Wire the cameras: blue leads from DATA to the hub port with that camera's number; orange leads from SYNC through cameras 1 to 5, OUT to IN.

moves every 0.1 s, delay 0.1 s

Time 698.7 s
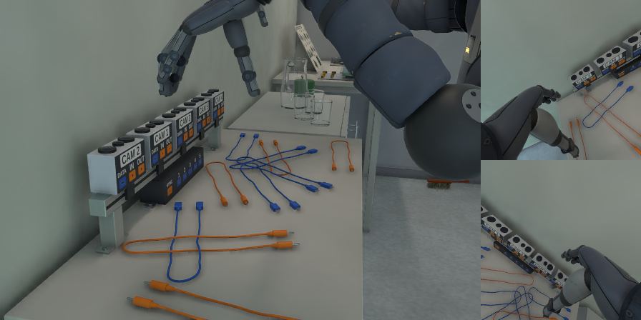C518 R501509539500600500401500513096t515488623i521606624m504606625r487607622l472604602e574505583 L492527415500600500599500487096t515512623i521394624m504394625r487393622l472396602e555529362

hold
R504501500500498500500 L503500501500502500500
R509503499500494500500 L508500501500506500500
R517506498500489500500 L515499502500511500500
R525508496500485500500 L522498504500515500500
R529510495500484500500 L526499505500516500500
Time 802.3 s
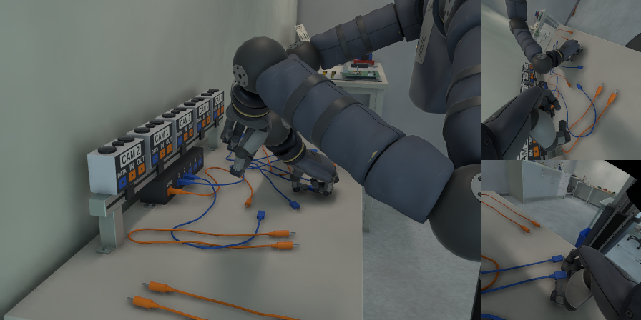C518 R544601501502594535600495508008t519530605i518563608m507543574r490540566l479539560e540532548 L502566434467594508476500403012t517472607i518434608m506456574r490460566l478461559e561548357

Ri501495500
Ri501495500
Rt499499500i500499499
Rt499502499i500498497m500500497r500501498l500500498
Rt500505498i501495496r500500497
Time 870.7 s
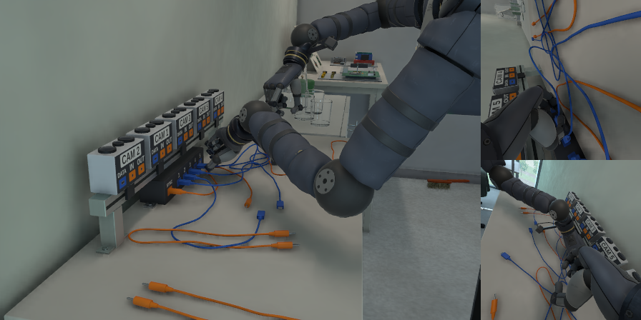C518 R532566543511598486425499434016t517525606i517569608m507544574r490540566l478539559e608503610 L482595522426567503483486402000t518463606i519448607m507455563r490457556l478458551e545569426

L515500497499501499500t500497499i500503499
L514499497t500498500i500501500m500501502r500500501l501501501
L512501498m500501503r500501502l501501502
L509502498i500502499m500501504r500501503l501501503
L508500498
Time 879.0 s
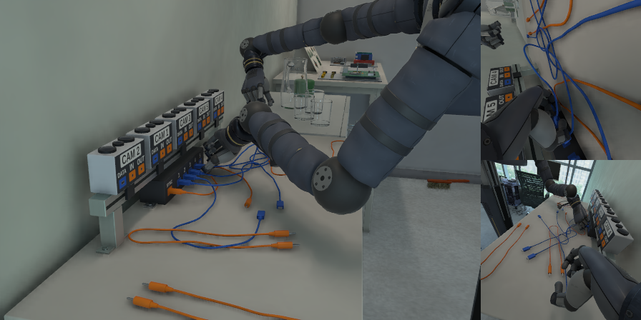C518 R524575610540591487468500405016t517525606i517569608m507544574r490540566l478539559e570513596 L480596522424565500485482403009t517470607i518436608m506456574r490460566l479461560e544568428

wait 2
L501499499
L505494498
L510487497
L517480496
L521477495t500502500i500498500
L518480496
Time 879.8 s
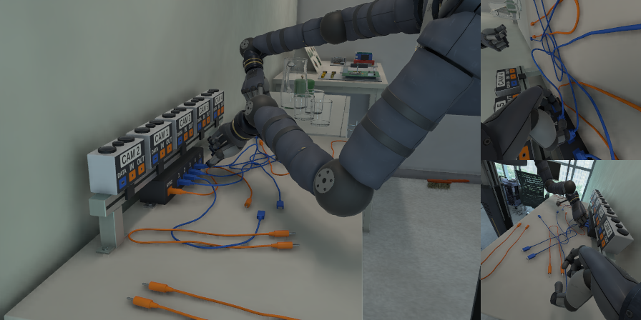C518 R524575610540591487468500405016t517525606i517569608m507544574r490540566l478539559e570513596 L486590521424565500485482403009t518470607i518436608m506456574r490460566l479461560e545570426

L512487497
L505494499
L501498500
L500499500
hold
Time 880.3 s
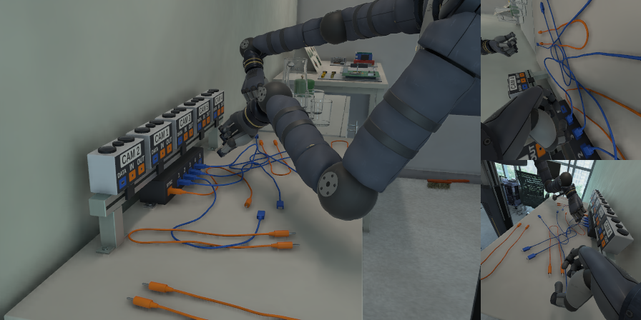C518 R524575610540591487468500405016t517525606i517569608m507544574r490540566l478539559e570513596 L490585520424565500485482403011t518472607i518434608m506456574r490460566l479461560e546570426

hold
hold
Le494497497
Le480488491
Le468480486
Le465475486
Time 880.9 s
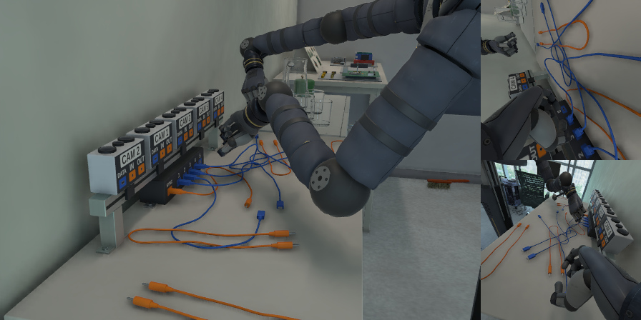C518 R524575610540591487468500405016t517525606i517569608m507544574r490540566l478539559e570513596 L490585520424565500485482403011t518472607i518434608m506456574r490460566l479461560e538565423

Le466472488
Le467470491
Le469468494
Le471467496
Le474465499
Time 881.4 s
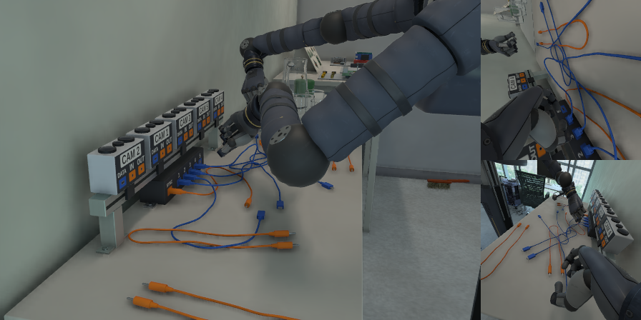C518 R524575610540591487468500405016t517525606i517569608m507544574r490540566l478539559e570513596 L490585520424565500485482403011t518472607i518434608m506456574r490460566l479461560e521549418

Le476465501
Le483473502
hold
hold
hold
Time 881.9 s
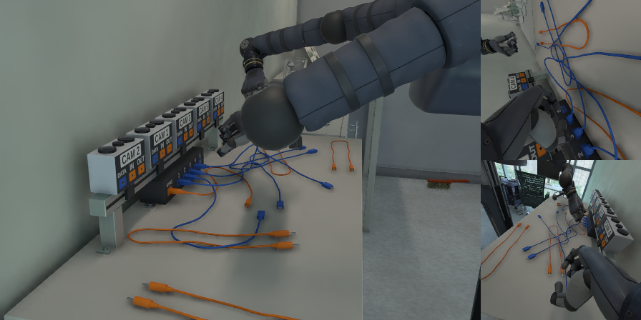C518 R524575610540591487468500405016t517525606i517569608m507544574r490540566l478539559e570513596 L490585520424565500485482403011t518472607i518434608m506456574r490460566l479461560e514539418

hold
R503500500500506500500t500501500i500499500 L509494501500503499500
R505500501500514501500t500503499i500497499m500500498r500500498l501500499 L519488504501506499500
R506501503500523502500t500501500i500499500m499500500r500501500l501500500e540492521 L529482512502510498500
R505502504500530503500t500502499i500498499m500500498r500500499l500500499 L535480521503513497500
R502503505500533503500t500499500i500499500m500500501r500500501l500500501 L536480527503514497500
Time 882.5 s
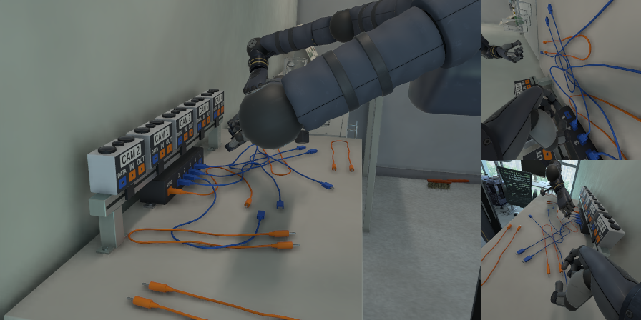C518 R526576610534591478446500416013t517527606i517567607m506543573r490540565l479539559e585511604 L499579524426567509474485405011t518472607i518434608m506456574r490460566l479461560e513537420

R499505506500534503500t500502499i500497499m500500499r500500499l500500499 L535482529503515497500
R496507506501533503500t500501501i500499501m500500501r500500501l500500501 L533483530503516496500
R494510507501532503500t500501500i500499500r500501500l501500500 L532485531503516496500
R491514507501531503500t500499501i500500501r500500501l500500501 L532486532503516496500
R490518507502530503500t500500501m500500501 L531486533502516495500
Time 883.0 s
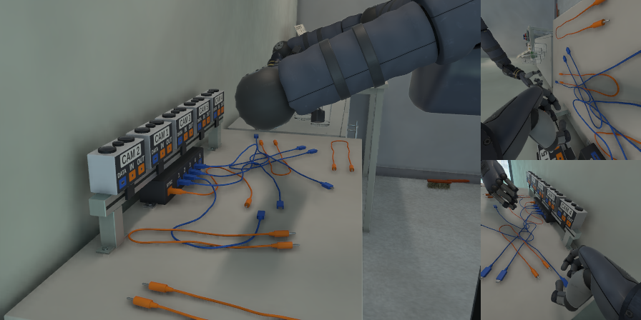C518 R523580613512593465408497461011t517528606i517565608m506543574r490541566l479539559e605509609 L517571541436570533448492415011t518472607i518434608m506456574r490460566l479461560e512532431

R487523507502527502500e511499501 L528487532502516495500
R485525506502522501500e499502500 L525488529502515495500
R485522505502515501500 L518492521502512496500
R489517503501508501500 L511495513501509497500e498484512
R495509501 L505498506500505498500e498488506
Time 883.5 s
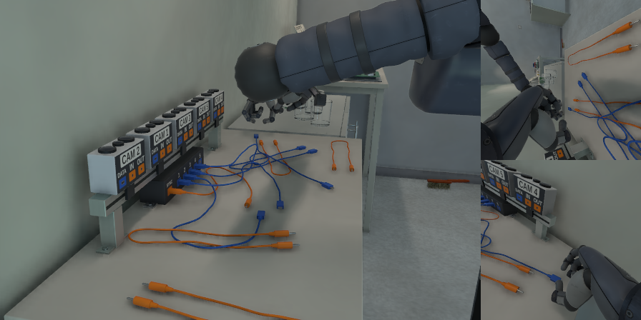C518 R516592616496594466400495499011t517528607i518565608m506543574r490540566l478539560e605511609 L531565556453573549427499431011t518472607i518434608m506456574r490460566l479461560e511523442

L501498502500502499500
R500500499
R500500499 L500500499
hold
hold
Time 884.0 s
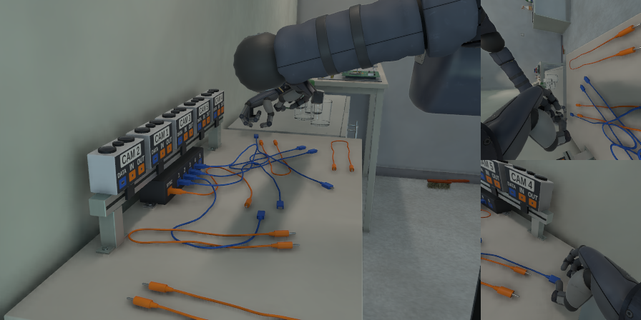C518 R515593616495594466400495501011t517528607i518565608m506543574r490540566l478539560e605512609 L532565557455574551425500434011t518472607i518434608m506456574r490460566l479461560e511522443

R500504500
R500510499
R500515499500501500500
R500518499e497514497
R500515499e498514497
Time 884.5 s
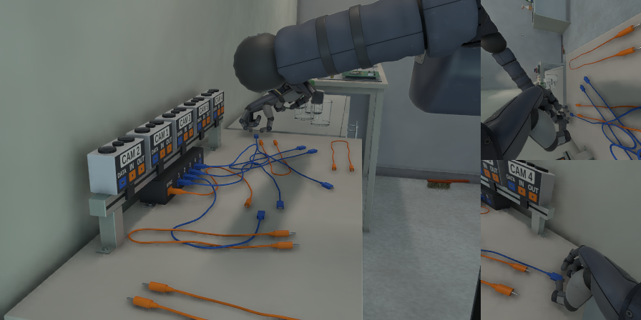C518 R515599616495594466400495501011t517528607i518565608m506543574r490540566l478539560e604515608 L532565557455574551425500434011t518472607i518434608m506456574r490460566l479461560e511522443

R500511500e499510497
hold
Rt499500500
Rt499504501i500495500
Rt499504501
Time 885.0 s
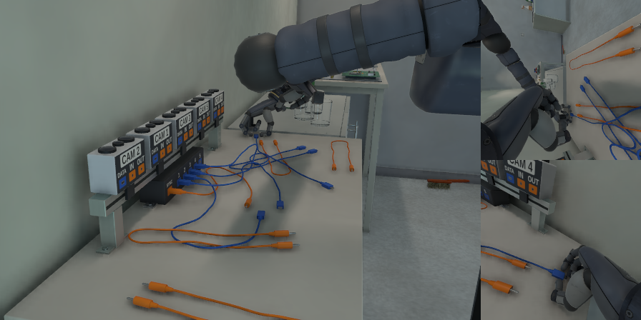C518 R515601616495594466400495502010t518529606i518564608m506543574r490540566l478539560e603518607 L532565557455573551425500434011t518472607i518434608m506456574r490460566l479461560e511522443

Ri501494500
Rt499502500i501494499
Ri500499499
Rt499500499i500498498m500500499l501500499
R500503499t500503499i501496497m500500497r500500497l501500497
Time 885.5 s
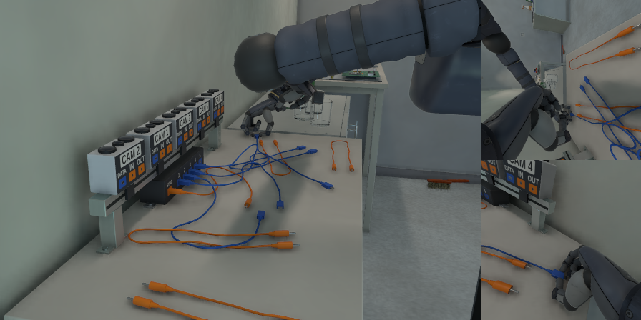C518 R515601616495594466400495501004t518532605i518559608m506543574r490540566l479539560e603518607 L532565557455573551425500434011t518472607i518434608m506456574r490460566l479461560e511522443

Rt500505499i501493497
Rt500504499m500500497r500500497l500500497
Rt499505499i501492497m500500497r500500497l500500498
Rm500500497r500500497l501500498
Rm500500497r500500497l501501498
